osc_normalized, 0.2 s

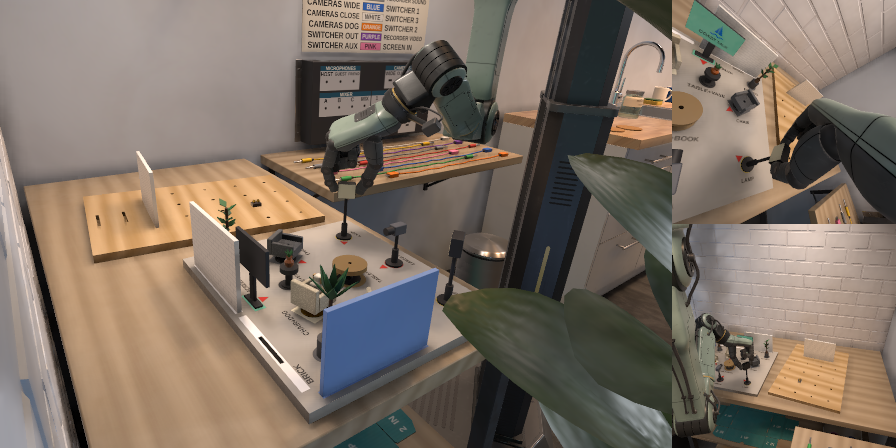R 285 331 126, 13 -23 -96, 95 31 6, 16, tips 20 32 148, 20 80 150, 8 54 75, -14 51 67. Base. Camera 60 1111 397, 27 -88 -40, -95 -32 5

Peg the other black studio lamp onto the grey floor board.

[-0.003, 0.002, 0.015, 0.000, 0.000, 0.000, 0.71, 0.000, -0.013, 0.000, 0.000, 0.013, 0.000, 0.000, 0.000, 0.000, 0.000, 0.000, 0.000, 0.000, 0.000, 0.000]
